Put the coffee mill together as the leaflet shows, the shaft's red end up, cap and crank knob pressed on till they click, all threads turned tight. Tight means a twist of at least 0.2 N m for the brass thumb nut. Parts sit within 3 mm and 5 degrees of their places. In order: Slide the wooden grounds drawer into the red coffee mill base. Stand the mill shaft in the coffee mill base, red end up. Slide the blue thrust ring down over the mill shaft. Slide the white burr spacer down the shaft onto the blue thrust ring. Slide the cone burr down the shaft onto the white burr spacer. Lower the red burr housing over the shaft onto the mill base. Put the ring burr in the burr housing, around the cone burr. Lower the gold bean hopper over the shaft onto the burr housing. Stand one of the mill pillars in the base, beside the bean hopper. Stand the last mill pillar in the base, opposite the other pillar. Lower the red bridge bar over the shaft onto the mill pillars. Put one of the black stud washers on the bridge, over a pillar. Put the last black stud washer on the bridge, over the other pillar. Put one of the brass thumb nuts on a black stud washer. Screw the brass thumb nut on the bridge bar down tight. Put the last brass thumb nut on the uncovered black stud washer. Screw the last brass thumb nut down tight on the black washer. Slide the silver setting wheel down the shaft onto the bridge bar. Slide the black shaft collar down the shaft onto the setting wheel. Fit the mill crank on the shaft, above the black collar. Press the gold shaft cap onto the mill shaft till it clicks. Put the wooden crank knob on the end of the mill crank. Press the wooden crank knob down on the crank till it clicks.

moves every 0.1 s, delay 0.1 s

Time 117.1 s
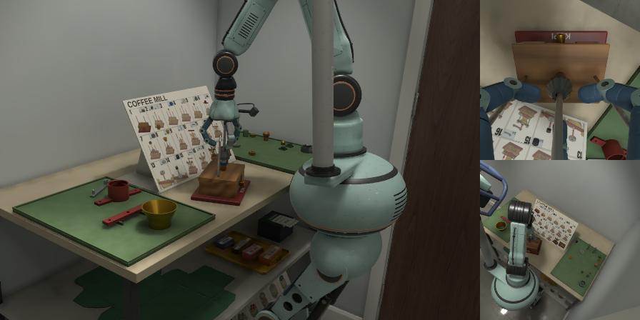C519 R492604591502600501434502425047t500468632i527515632m473516632e541470591

R500477500
R500466500
R500462500
R500464500
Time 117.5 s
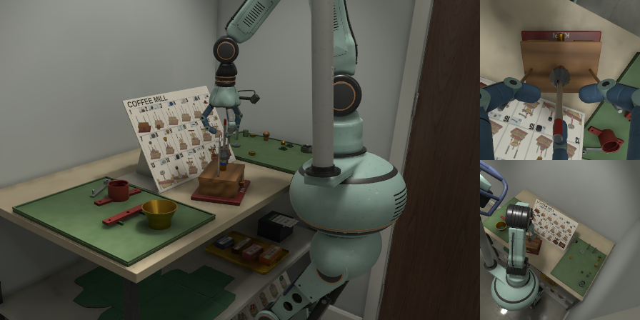C519 R492590591502600501434502425047t500468632i527516632m473516632e553467591

R499471500
R499480500
R500489500
R500495500
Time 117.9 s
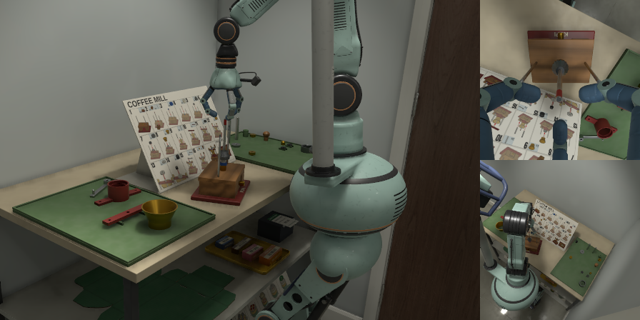C519 R492581591502600501434502425047t500468632i527516632m473516632e560466590

hold
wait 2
Rt500499502i502501502m498501502
Rt500489510i511506510m489506510
Rt500471515i527515515m473516515
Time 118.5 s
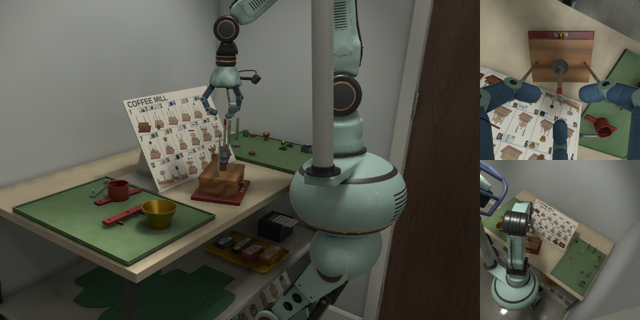C519 R492580591502600501434502425050t500467633i528516634m472516634e560466590

Rt500460512i535520512m465520512
Rt500463504i531518504m469518504
Ri519511499m481511499
hold
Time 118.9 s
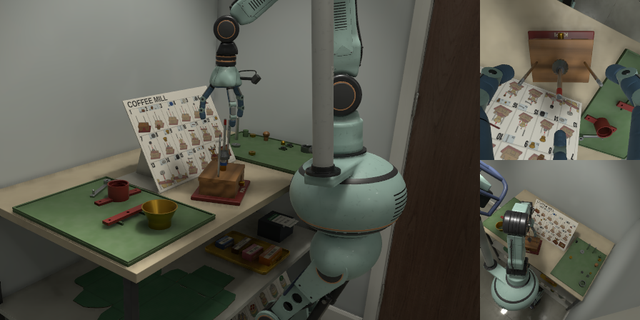C519 R492580591502600501434502425136t500423648i566538648m435538648e560466590

hold
Rt500499500
hold
R497497499t500513500i490494500m510494500
